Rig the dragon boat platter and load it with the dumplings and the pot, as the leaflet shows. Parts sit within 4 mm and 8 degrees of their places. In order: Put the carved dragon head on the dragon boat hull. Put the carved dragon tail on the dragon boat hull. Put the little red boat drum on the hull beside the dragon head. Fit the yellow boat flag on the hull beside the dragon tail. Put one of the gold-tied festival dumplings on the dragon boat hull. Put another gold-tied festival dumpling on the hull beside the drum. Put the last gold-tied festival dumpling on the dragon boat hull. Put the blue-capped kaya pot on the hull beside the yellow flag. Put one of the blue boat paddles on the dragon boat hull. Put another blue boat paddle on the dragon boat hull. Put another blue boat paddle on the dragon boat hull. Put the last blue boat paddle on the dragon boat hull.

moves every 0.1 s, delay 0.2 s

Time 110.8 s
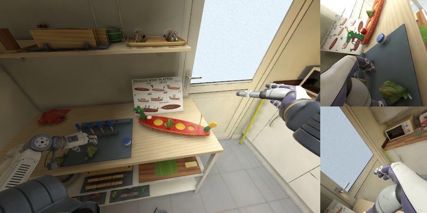C538 R571543329470534589595499532096t515488623i521606624m504606625r487607622l472604602e631551242 L393643344493594533418514444063t515492624i523414625m507414625r490460566l479461560e385607237 E524538

L499521503
L499524504
L499523504500499500500
L499519503
L499513502
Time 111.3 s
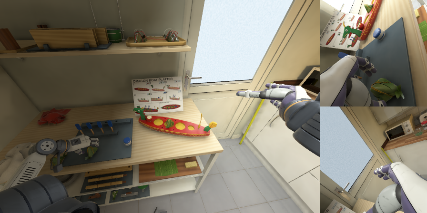C538 R571543329470534589595499532096t515488623i521606624m504606625r487607622l472604602e631551242 L392653345492594533421514441063t515492624i523414625m507414625r490460566l479461560e387610238 E524538

L500507501
L500503500
hold
hold
Lt500494500i500505500m500505500
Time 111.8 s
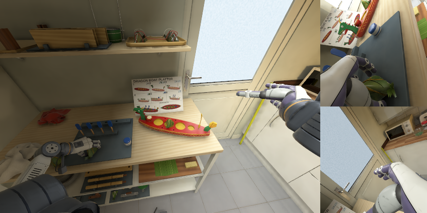C538 R571543329470534589595499532096t515488623i521606624m504606625r487607622l472604602e631551242 L392658346492594532421514440063t515492624i523414625m507414625r490460566l479461560e388612238 E524538

hold
Li500505500m500505500
Lt500495500i500505500m500505500
Lt500501500i500505500m500505500
Li501500500m500505500
Li500499500m500505500
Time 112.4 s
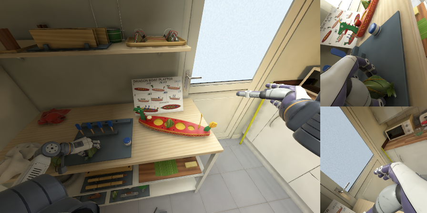C538 R571543329470534589595499532096t515488623i521606624m504606625r487607622l472604602e631551242 L392658346492594532421514440052t515487624i524419625m507421625r490460566l479461560e388612238 E524538

Lm500505500
Lt500496500i499502500m500501499
Lt501491500i500505500m500502499r500499498l500499498
Lt501487499i500507499m500504498r500500497l501500497
Ll501499497
L500499500t501488499i499507499m500506499r500500497l501499497
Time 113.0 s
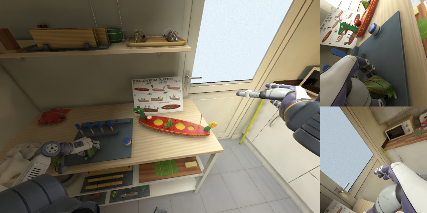C538 R571543329470534589595499532096t515488623i521606624m504606625r487607622l472604602e631551242 L392658346492594532421514440049t515486624i524420625m507425625r490460564l478461558e388612238 E524538

L500494500i499507500r500500497
L501487501l500500498
L503479502r500500497l500500498
L509474505500501500500l500500498
L521476512500502500500
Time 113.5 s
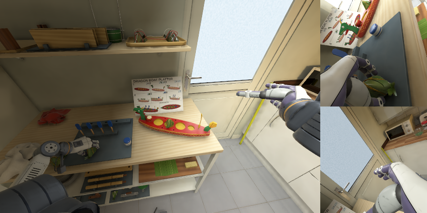C538 R571543329470534589595499532096t515488623i521606624m504606625r487607622l472604602e631551242 L393653346492594532421513440045t515485624i524422626m506427625r490460560l479460555e387610238 E524538

L535482519500504500500t500488499i499508499m500506499r500499498l500499498
L545489525500505500500
L549491528500505500500
L550492528500505500500t500488498r500499498l500499499
L551491527501505500500
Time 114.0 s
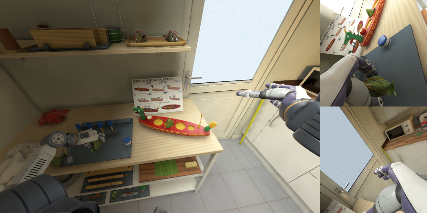C538 R571543329470534589595499532096t515488623i521606624m504606625r487607622l472604602e631551242 L407646354493594533418513444043t515484625i524423626m506428625r490459558l478459552e385610248 E524538

L552491527501505500500e508506540
L551491528501505500500i499507499r500498499e511506542
L550492528500505500500e514505543
L550492528500505500500
L551492527500505499500
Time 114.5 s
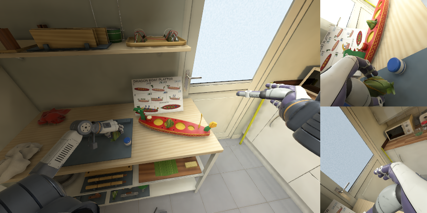C538 R571543329470534589595499532096t515488623i521606624m504606625r487607622l472604602e631551242 L434641370495594533413513452041t515482624i524424626m506429625r490457556l478458551e388612268 E524538

L551492527501505499500
L551492527501505499500
L550492528500505500500
L550492528500505500500
L551492528500505500500e541503538
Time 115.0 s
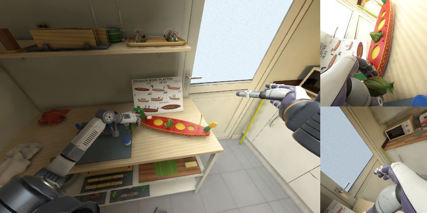C538 R571543329470534589595499532096t515488623i521606624m504606625r487607622l472604602e631551242 L459638384499594534409513460040t515482624i524424626m506429625r490457556l478458551e400613290 E524538

L551493527501505500500
L551494527501505500500
L548499526501505499500
L543506523500505499500
L533515517
